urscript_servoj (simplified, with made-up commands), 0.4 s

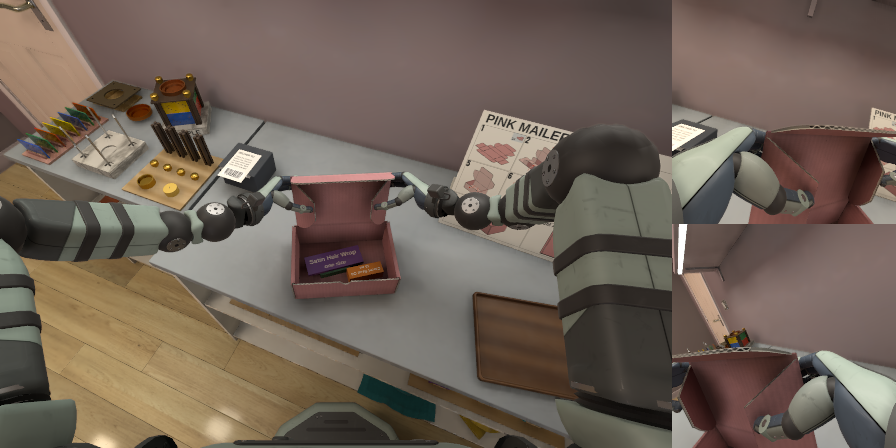R joints 108 10 -11 86 -67 18 17, 581 -92 186, 0 91 -42, 100 0 -1, 49, tips 12 6 104, 17 68 105, 3 68 105, -11 68 102. L joints 100 40 38 101 -26 12 -12, 570 63 190, 9 -90 -43, -100 -9 -1, 49, tips 13 -7 105, 18 -69 106, 3 -68 105, -10 -69 102. Torso joints 767. Base. Head 0 54. Camera 128 0 710, 58 0 -81, 0 -100 0
right: servoj([1.8800, 0.1659, -0.1872, 1.4965, -1.1607, 0.3217, 0.2983])
right: rq_move(99)
right: set_thumb([0.012, 0.006, 0.104])
right: set_index([0.017, 0.068, 0.105])
right: set_middle([0.003, 0.068, 0.105])
right: set_ring([-0.011, 0.068, 0.102])
left: servoj([1.7425, 0.6961, 0.6718, 1.7549, -0.4502, 0.2049, -0.2132])
left: rq_move(101)
left: set_thumb([0.013, -0.007, 0.105])
left: set_index([0.018, -0.069, 0.106])
left: set_middle([0.003, -0.068, 0.105])
left: set_ring([-0.010, -0.069, 0.102])
set_torso([0.767])
set_base([0.000, 0.000, 0.0000])
set_head([-0.0001, 0.9491])

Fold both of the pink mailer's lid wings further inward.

right: servoj([1.9022, 0.2253, -0.2329, 1.5041, -1.2133, 0.2657, 0.2757])
right: rq_move(100)
left: servoj([1.7973, 0.7846, 0.6281, 1.7971, -0.4526, 0.1449, -0.2373])
left: rq_move(136)
left: set_thumb([0.012, -0.015, 0.105])
left: set_index([0.018, -0.065, 0.106])
left: set_middle([0.003, -0.066, 0.105])
left: set_ring([-0.010, -0.063, 0.102])
set_base([0.000, 0.000, 0.0005])
